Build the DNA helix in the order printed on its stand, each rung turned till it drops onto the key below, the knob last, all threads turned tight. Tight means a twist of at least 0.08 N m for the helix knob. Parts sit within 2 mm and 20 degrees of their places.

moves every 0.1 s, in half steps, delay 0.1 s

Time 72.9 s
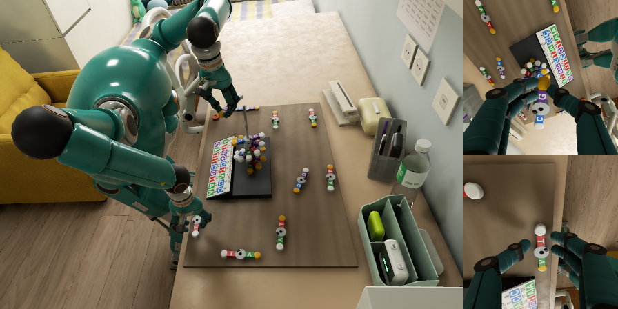C543 R449694381497600509400497504029t500476646i512522646m488523647e409576356 L479630433507600507416502554010t500517646i512489646m488490646e479583504

hold
hold
R500508500 L506500500
R500522500496500501500 L518500504
R500532500 L529500507498500499500
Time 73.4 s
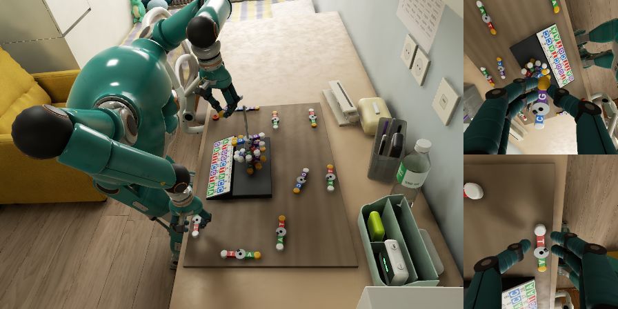C543 R449694381498600509400497504029t500476646i512522646m488523647e410576356 L479630433507600506416503554010t500517646i512489646m488490646e479583504

R500532500 L537500510
R502522501 L533500508498500499500
L525500508
L513502504
L506504502
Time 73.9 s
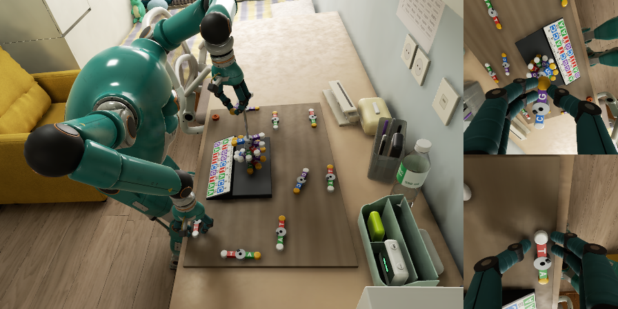C543 R449701381497600507400497505029t500477646i512522646m488523647e413583351 L487630435507600504416504554010t500517646i512489646m488490646e482584507

L501506498
L498508499
L498510499
Rt500499500 L500510500
L500508500
